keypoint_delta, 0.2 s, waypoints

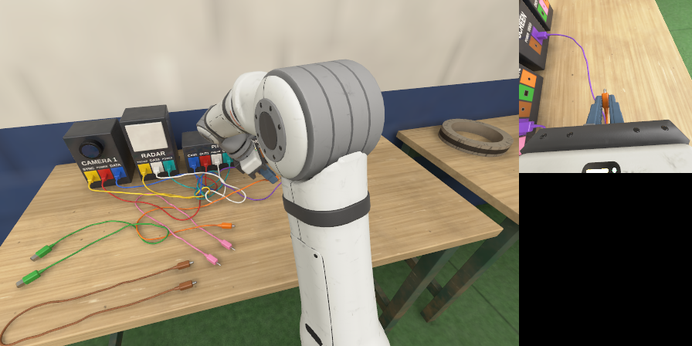R 35 436 544, 61 79 13, 21 -1 -98, 12. Base. Head -12 38. Camera 530, 0 61 79, 100 0 0

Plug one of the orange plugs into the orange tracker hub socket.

R540402502466499546478500576 B500500500 E504502
